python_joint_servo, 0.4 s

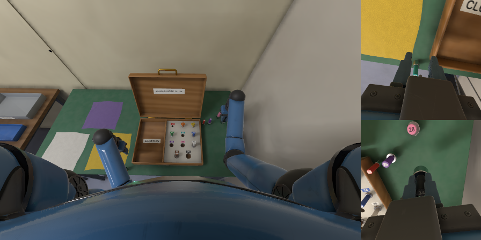R joints 9 18 88 0 -106 -9, 535 -292 123, 0 0 -100, 0 -100 0, 18. L joints 27 -13 123 0 -110 -28, 315 336 117, 0 0 -100, -1 -100 0, 35. Torso joints 815. Base. Head 0 60. Camera 97 -1 874, 50 0 -87, 0 -100 0
right.servo_j([0.165, 0.308, 1.543, 0.001, -1.850, -0.163])
right.gripper.move(0.018)
left.servo_j([0.478, -0.231, 2.149, 0.004, -1.920, -0.482])
left.gripper.move(0.035)
torso.move(0.815)
base.move(0.000, 0.000, 0.000)
head.move(0.000, 1.052)

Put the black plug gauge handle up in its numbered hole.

right.servo_j([0.027, 0.132, 1.812, 0.001, -1.944, -0.024])
right.gripper.move(0.000)
